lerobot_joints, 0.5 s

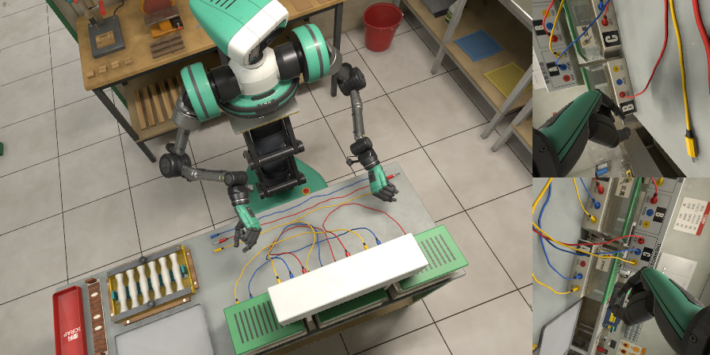R joints 23 40 -27 126 -4 -74 -20, 535 -250 231, 56 -68 -47, 77 64 0, 8, tips 15 31 124, 15 63 125, 7 44 74, -10 40 66, -21 39 60. L joints -6 36 -9 116 -10 -45 -21, 509 336 87, 54 66 -52, -78 62 -2, 8, tips 15 -31 124, 16 -63 126, 6 -44 75, -10 -41 66, -21 -39 59. Torso joints 335. Base. Camera 927 -149 1370, -46 4 -88, 33 94 -12
{"right_j1.pos": 22.6, "right_j2.pos": 39.6, "right_j3.pos": -27.5, "right_j4.pos": 125.6, "right_j5.pos": -4.3, "right_j6.pos": -73.6, "right_j7.pos": -20.3, "right_grip.pos": 8, "right_thumb_x.pos": 15.3, "right_thumb_y.pos": 30.5, "right_thumb_z.pos": 124.1, "right_index_x.pos": 15.3, "right_index_y.pos": 62.5, "right_index_z.pos": 125.3, "right_middle_x.pos": 6.7, "right_middle_y.pos": 43.6, "right_middle_z.pos": 74.4, "right_ring_x.pos": -9.7, "right_ring_y.pos": 40.4, "right_ring_z.pos": 66.2, "right_little_x.pos": -21.4, "right_little_y.pos": 39.0, "right_little_z.pos": 59.6, "left_j1.pos": -5.8, "left_j2.pos": 35.8, "left_j3.pos": -9.3, "left_j4.pos": 116.3, "left_j5.pos": -10.0, "left_j6.pos": -44.8, "left_j7.pos": -20.9, "left_grip.pos": 8, "left_thumb_x.pos": 14.9, "left_thumb_y.pos": -30.7, "left_thumb_z.pos": 124.4, "left_index_x.pos": 15.6, "left_index_y.pos": -63.0, "left_index_z.pos": 125.7, "left_middle_x.pos": 6.3, "left_middle_y.pos": -43.6, "left_middle_z.pos": 74.5, "left_ring_x.pos": -9.7, "left_ring_y.pos": -40.5, "left_ring_z.pos": 65.7, "left_little_x.pos": -21.2, "left_little_y.pos": -39.3, "left_little_z.pos": 59.4, "t1.pos": 334.6, "forward.pos": 0.0, "left.pos": 0.0, "turn_left.pos": 0.0}

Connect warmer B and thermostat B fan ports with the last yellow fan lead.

{"right_j1.pos": 6.5, "right_j2.pos": 39.4, "right_j3.pos": -25.6, "right_j4.pos": 124.4, "right_j5.pos": -23.3, "right_j6.pos": -78.3, "right_j7.pos": -2.5, "right_grip.pos": 8, "right_thumb_x.pos": 15.3, "right_thumb_y.pos": 30.5, "right_thumb_z.pos": 124.1, "right_index_x.pos": 15.8, "right_index_y.pos": 63.2, "right_index_z.pos": 125.0, "right_middle_x.pos": 6.6, "right_middle_y.pos": 43.6, "right_middle_z.pos": 74.5, "right_ring_x.pos": -9.8, "right_ring_y.pos": 40.4, "right_ring_z.pos": 66.2, "right_little_x.pos": -21.2, "right_little_y.pos": 39.2, "right_little_z.pos": 59.5, "left_j1.pos": -9.4, "left_j2.pos": 23.3, "left_j3.pos": -8.6, "left_j4.pos": 118.9, "left_j5.pos": -30.1, "left_j6.pos": -57.5, "left_j7.pos": -11.8, "left_grip.pos": 8, "left_thumb_x.pos": 15.1, "left_thumb_y.pos": -30.5, "left_thumb_z.pos": 124.5, "left_index_x.pos": 15.6, "left_index_y.pos": -62.9, "left_index_z.pos": 125.7, "left_middle_x.pos": 6.3, "left_middle_y.pos": -43.6, "left_middle_z.pos": 74.1, "left_ring_x.pos": -9.7, "left_ring_y.pos": -41.0, "left_ring_z.pos": 65.4, "left_little_x.pos": -21.4, "left_little_y.pos": -39.8, "left_little_z.pos": 59.3, "t1.pos": 334.6, "forward.pos": -0.1, "left.pos": -0.1, "turn_left.pos": 0.0}
